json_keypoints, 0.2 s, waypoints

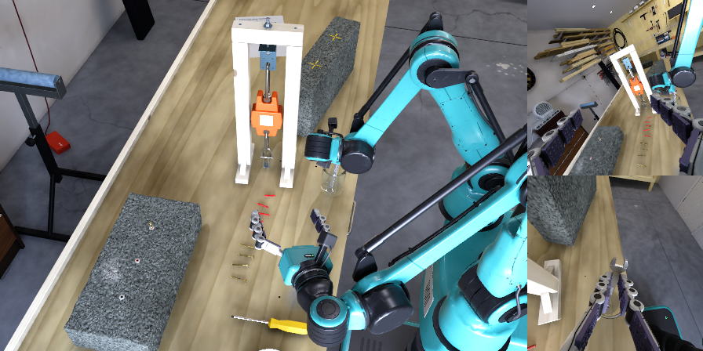R 409 -315 142, -18 -66 -73, -96 27 0, 13. L 475 188 469, 48 -87 -11, -86 -44 -25, 116. Camera 358 833 1328, 16 -64 -75, -97 -24 0
{"right": {"points": [431.4, -236.0, 229.5, 425.1, -319.6, 142.1, 393.5, -310.6, 142.0]}, "left": {"points": [418.1, 292.4, 482.1, 416.7, 157.7, 452.2, 534.0, 217.6, 486.2]}}

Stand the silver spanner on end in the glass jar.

{"right": {"points": [431.5, -235.8, 230.3, 435.2, -322.2, 142.8, 383.3, -307.5, 142.8]}, "left": {"points": [426.2, 281.6, 481.0, 424.1, 147.1, 450.5, 541.3, 205.8, 486.7]}}
